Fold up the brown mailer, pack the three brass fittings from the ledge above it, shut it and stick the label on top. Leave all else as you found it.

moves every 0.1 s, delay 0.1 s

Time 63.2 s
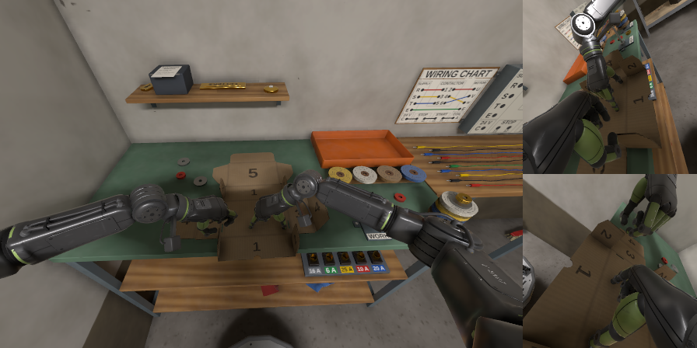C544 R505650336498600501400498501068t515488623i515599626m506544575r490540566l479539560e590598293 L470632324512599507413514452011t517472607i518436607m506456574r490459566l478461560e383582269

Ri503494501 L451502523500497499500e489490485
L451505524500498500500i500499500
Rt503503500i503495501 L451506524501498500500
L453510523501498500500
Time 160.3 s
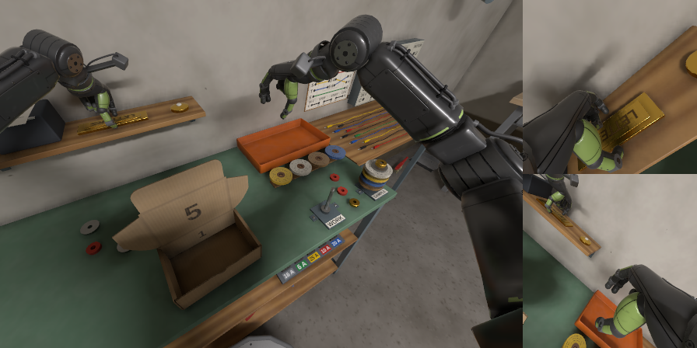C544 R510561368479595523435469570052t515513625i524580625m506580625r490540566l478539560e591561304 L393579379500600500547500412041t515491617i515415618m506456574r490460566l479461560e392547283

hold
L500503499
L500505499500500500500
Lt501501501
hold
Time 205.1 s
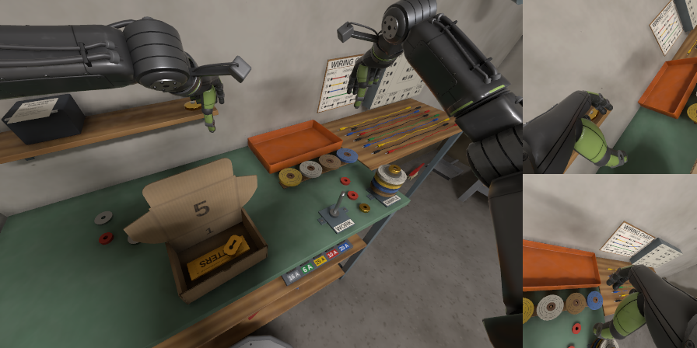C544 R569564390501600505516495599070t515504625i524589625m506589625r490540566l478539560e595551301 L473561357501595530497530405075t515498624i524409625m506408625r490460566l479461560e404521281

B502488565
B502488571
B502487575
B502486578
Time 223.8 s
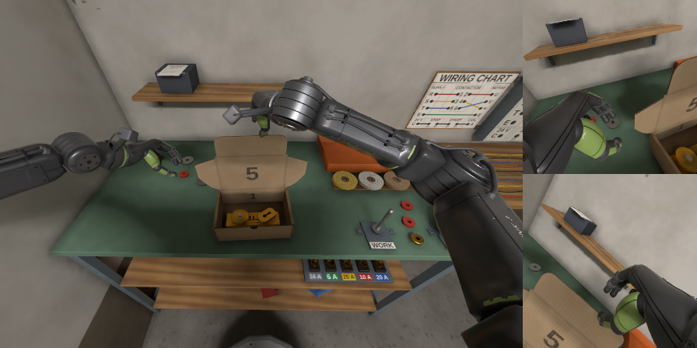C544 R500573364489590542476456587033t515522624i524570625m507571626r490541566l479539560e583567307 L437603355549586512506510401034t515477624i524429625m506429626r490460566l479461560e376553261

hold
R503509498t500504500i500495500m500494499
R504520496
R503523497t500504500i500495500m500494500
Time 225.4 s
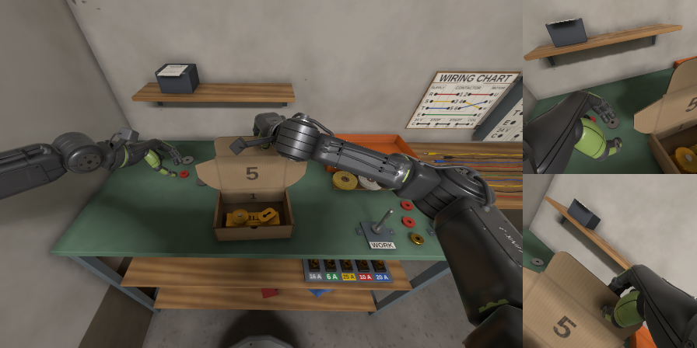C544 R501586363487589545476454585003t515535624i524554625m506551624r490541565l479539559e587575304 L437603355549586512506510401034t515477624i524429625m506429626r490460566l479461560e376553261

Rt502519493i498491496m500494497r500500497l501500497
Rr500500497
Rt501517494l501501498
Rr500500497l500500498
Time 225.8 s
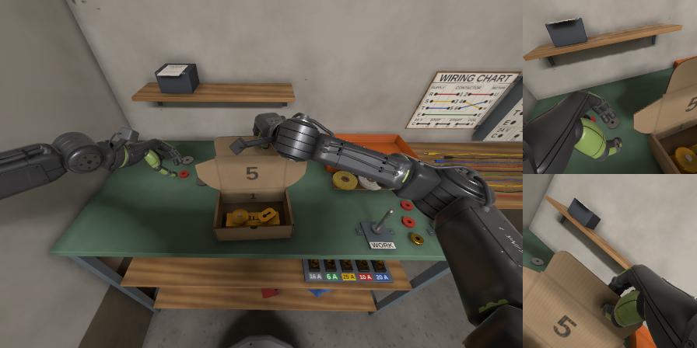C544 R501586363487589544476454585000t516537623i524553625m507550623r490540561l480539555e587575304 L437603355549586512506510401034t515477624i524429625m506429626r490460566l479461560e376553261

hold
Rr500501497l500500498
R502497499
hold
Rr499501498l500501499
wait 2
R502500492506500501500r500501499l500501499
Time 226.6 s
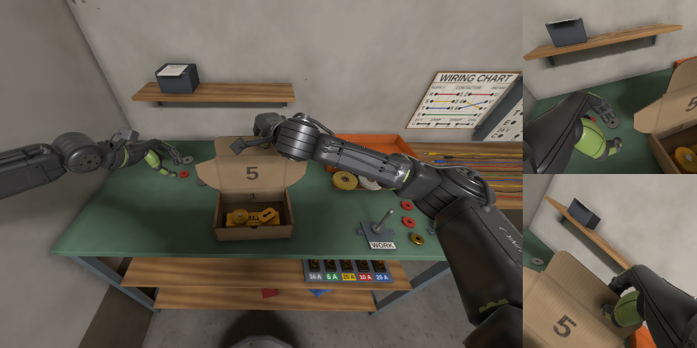C544 R501586363487589544476454585000t516537624i524553625m507550623r490542556l479540552e587575304 L437603355549586512506510401034t515477624i524429625m506429626r490460566l479461560e376553260

R502501487512500503500
R502502486515500504500
R502504487516500505500
R502505489517500505500
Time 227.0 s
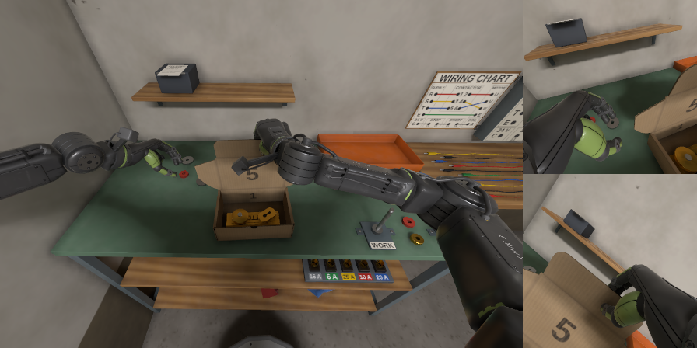C544 R502587359484579559479439576000t516537624i524553625m507550623r490543556l478541551e589579302 L437603355549586512506510401034t515477624i524429625m506429626r490460566l479461560e376553261

R502507491518499505500
R502509492518500505500
R502511492518500505500e505524486
R502514493518500505500e505524485
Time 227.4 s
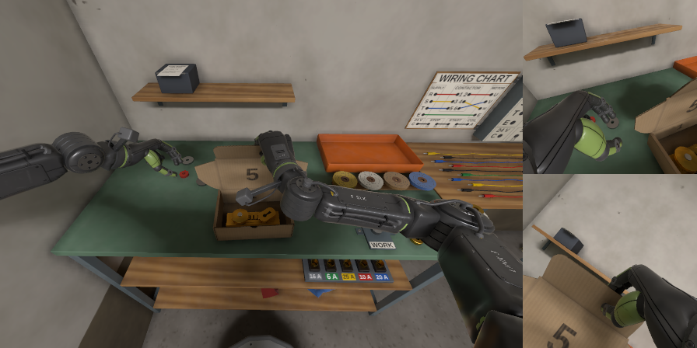C544 R502588356478557579485418555000t515538623i524554625m507551624r490543556l478541551e593592296 L437603356549586512506510401034t515477624i524429625m506429626r490460566l479461560e376553261

R502518494518500505500t503516494m499493496e502525484
R502521495518500505500e500525484
R502525497517499505500t503514495i497489496m498491495e498524485
R502528499517499505500e495523487
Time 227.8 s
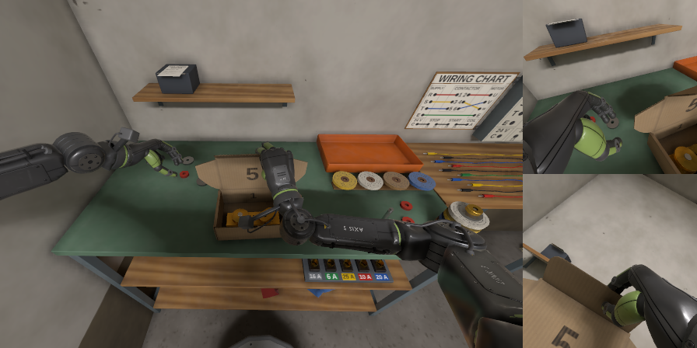C544 R502591354476534591491406533000t516541623i525555625m507553625r490543555l478541551e593599292 L437603356549586512506510401034t515477624i524429625m506429626r490460566l479461560e376553262

R501528500517499505500t502510496i496488495m498488493e491520490
R501526501517499505500m499488494e488516493
R501523502516499505500t503512495i497490496
R501519503514500504500t504514495i499492497m500490495
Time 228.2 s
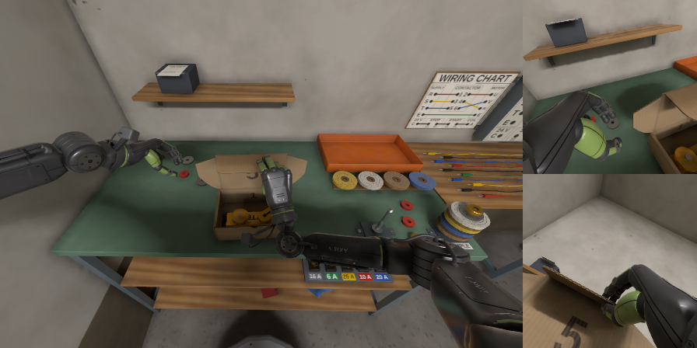C544 R502600354473503596499400503000t515538623i522552624m505553624r490543556l478541551e588609287 L437603356549586512506510401034t515477624i524429625m506429626r490460566l479461560e376553261

R502516503510500503500
R502512503504500502500
R501509502
R500507501498500499500
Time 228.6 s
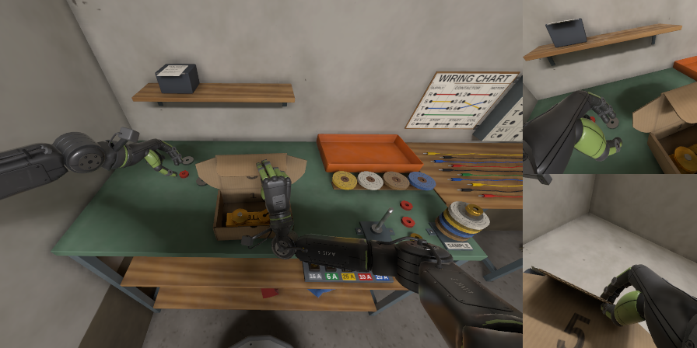C544 R502602355473491596503400492000t516539623i524553625m508555625r490543556l478541551e584610287 L437603356549586512506510401034t515477624i524429625m506429626r490460566l479461560e376553262

hold
hold
R501505500496500499500t502512495 Lt500501500i500499500m500499499
R502500497492500498500t501506498i499496499m499494498 L501499500
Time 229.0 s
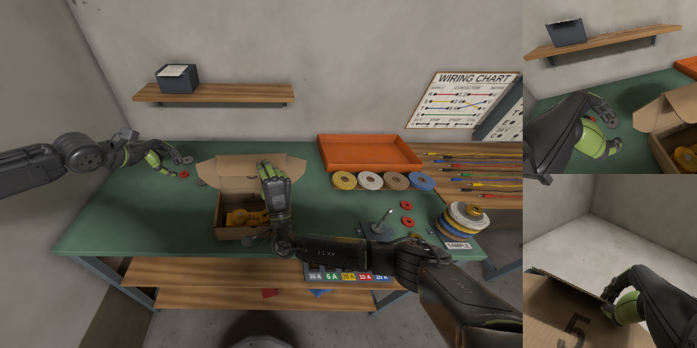C544 R502602355473491596502400491000t516539623i524553625m508555625r490543556l478541551e584611287 L437603356549586512506510401034t515477624i524429625m506429626r490460566l479461560e376553262

R502494493487500497500t500499500i500501500m500501500 L502499500m500499500
R502489493484500496500t500498500i500502500m500503500 L503499500t500501500
R502485494483500495500t500496500i500504500m500505500 L503499500499500500500
R502483497482500495500t500488501i501513500m500512500r500499502l500499501e513487504 L503499500
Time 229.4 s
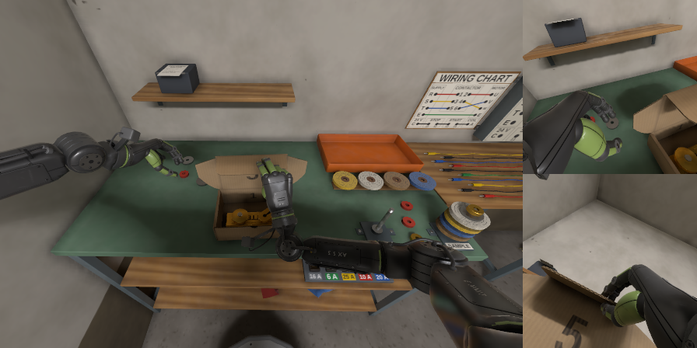C544 R502598352473513595497401512006t516537623i525557626m508558625r490543556l478541551e591608285 L438603356549586511506509401036t515478624i524428625m506428625r490460566l479461560e376553262

R501483498482500495500t500485501i499516499m499516500r500499503l500499503e510485507 L503500500
R501484498482500495500i499517498m499512500r500498507l501498507e507485508
R501485496482500495500t499493500i499508499r500500505e504485509 L503499499499499500500
R502485491482500495500i500501500r500499503l500499503e502483511 L503499500
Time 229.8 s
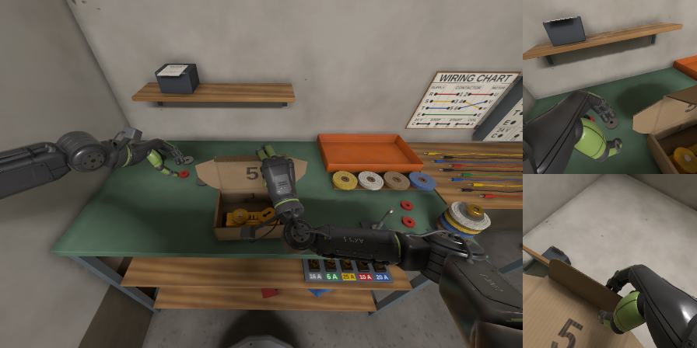C544 R502593351475537590490407535035t516523624i524574624m507572625r490541561l479539555e593603287 L438604356550586511506509401036t515479624i524428625m506428625r490460566l479461560e377553262

R502483485482500495500i500498501r500500502l500500502 L503499500
R502482479482500495500r500500502l500500502 L503500500
R504482477482500496500r500500502
R518487485482499498500r500500502 L502500500499500500500
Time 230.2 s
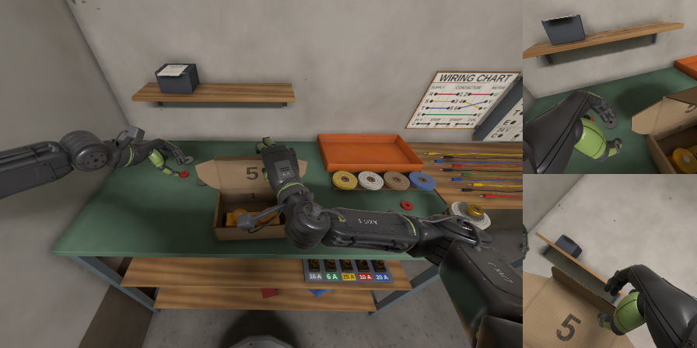C544 R503587344478561576484421558037t515521624i524573625m507573625r490541564l478539559e593596292 L439604357550586510507508401036t515479624i524428625m506428625r490460566l479461560e377552263

R533494496482499501500e532478491 L502500500
R542496502482499503500e540474483 L504499500
R543497503482499503500r500499501e540474479 L504499499
R541497504482499504500e536476476 L503499499499500500500
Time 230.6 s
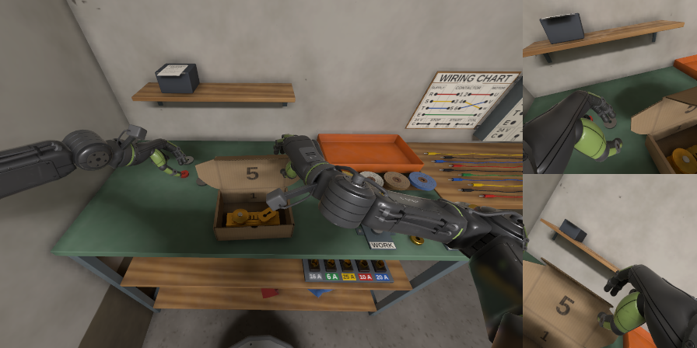C544 R517585342476578558483438577037t515521624i524573625m507573625r490541565l478539559e604587290 L440604357550586509507507400036t515479624i524428625m506428625r490460566l479461560e378552264

R538498505482500504500e531477476 L502499500
R535502510482500505500 L502500500
R532507516483500506500 L502501500
R528511523484500508500 L502500500499500500500
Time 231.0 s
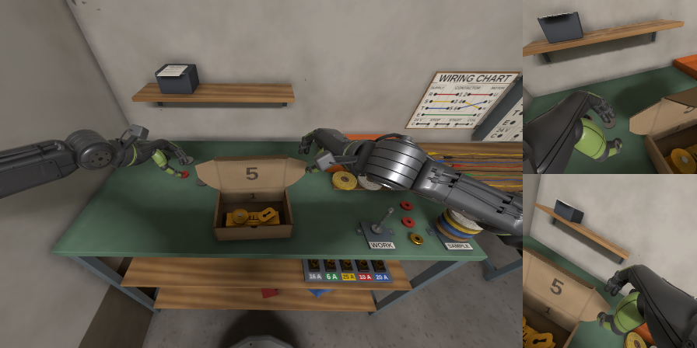C544 R532586345470589535486460591037t515521624i524573625m507573625r490540566l478539559e618577280 L441605357550586509507506400036t515479624i524428625m506428625r490460566l479461560e378552265

R525515527484501509500 L502499500
R523517530484501510500 L502500500
R521519530485501509500 L502500500
R519523530486501509500 L501500500499500500500
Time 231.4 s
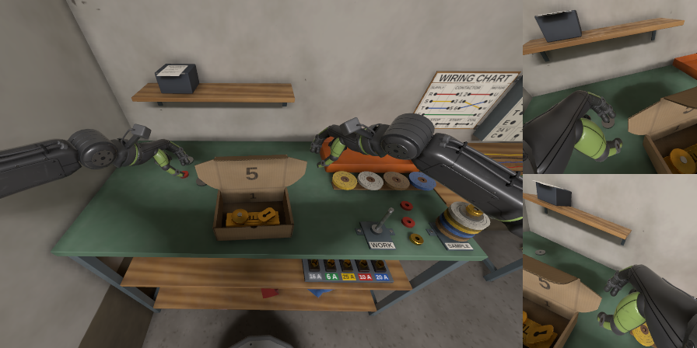C544 R542593357458590514491481598037t515521624i524573625m507573625r490540566l478539559e620576276 L441605358550586508507505400036t515479624i524428625m506428625r490460566l479461560e378552266

R515527527487501508500 L501500500
R506527516491501505500 L502499500
R497523504 L502499500
R495513499 L501499499500500500500
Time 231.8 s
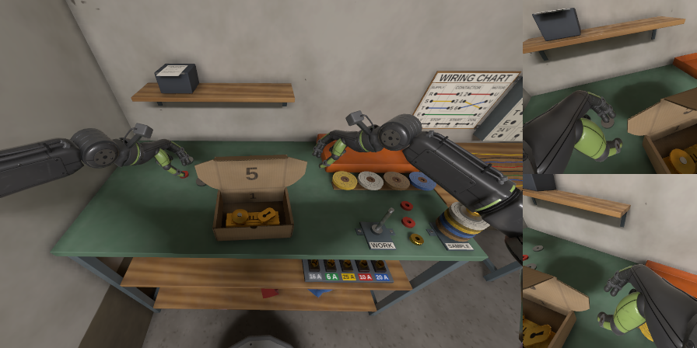C545 R546604366450587499493497600037t515521624i524573625m507573625r490540566l478539559e616579280 L442605358550586507507504400036t515479624i524428625m506428625r490460566l479461560e379552266

L501499498
hold
R500499499
R500499499500500501500
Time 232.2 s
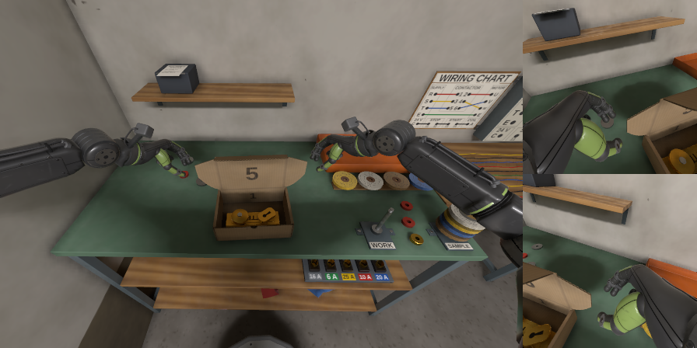C544 R546606366450587500493496600037t515521624i524573625m507573625r490540566l478539559e616581280 L442605358550586507507504400036t515479624i524428625m506428625r490460566l479461560e379552267

hold
hold
L499499498
hold
hold
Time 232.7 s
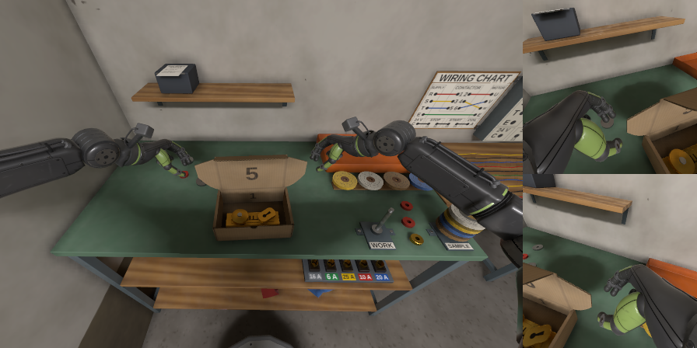C544 R545606366450586500493496600037t515521624i524573625m507573625r490540566l478539559e616581280 L442606358550586507507504400036t515479624i524428625m506428625r490460566l479461560e379552267

hold
R489501498499500500500t500504500i500495500m499496500 L511501502499500500500t500496500i500504500m500505500
R478502497498501499500 L522502504497500500500
R475503497498503500500t500504500i500495500m500496500e489500513 L525503502498498500500t500496500i500504500m500505500
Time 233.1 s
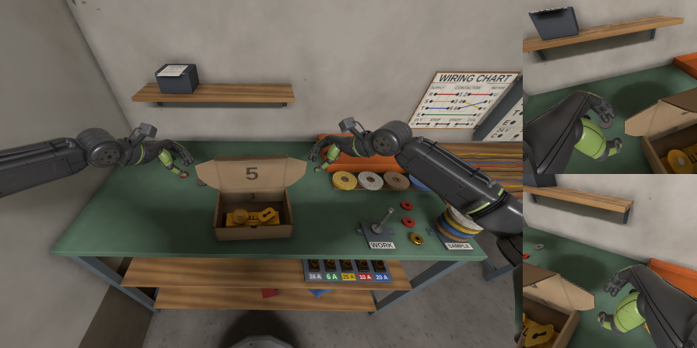C544 R541607365450587499494498600031t515524624i524569625m506570625r490540566l478539559e614582282 L447606359550586505507502400030t515476624i524431625m506431625r490460566l479461560e381552270

R478503497499506500500t500504500i500495500m500496500e491501510 L521503500499495500500t500496500i500504500m500505500e510495513
R484501496500508500500i500495500m500496500 L517501498500492500500i500504500m500505500
R488500496500509500500t500503500i500495500m500496500 L513499498500491500500t500497500i500504500m500505500
R493500497500509500500t500504500i500495500m500496500 L508499497500491500500t500497500i500505500m500505500
